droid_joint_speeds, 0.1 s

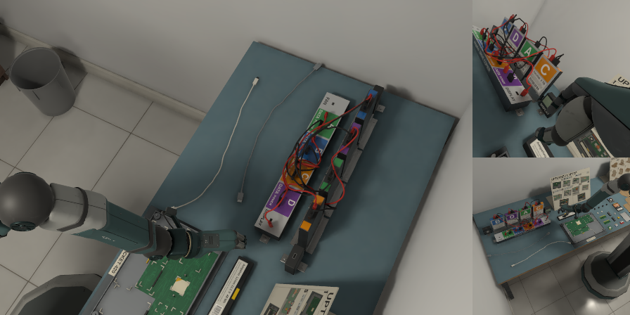R joints 53 60 98 -33 8, 463 -508 107, 25 -19 -95, 48 -83 29, 19, tips 15 22 125, 15 69 126, 6 43 74. Torso joints 768. Base. Camera 151 -799 1431, 36 27 -89, 48 -87 -7

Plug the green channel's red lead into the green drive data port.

[0.00, 0.00, 0.00, 0.00, 0.00, 0.86, 0.000, 0.073, 0.001, 0.011, -0.076, -0.020, 0.000, -0.005, -0.019, 0.000, 0.000, 0.000, 0.00]
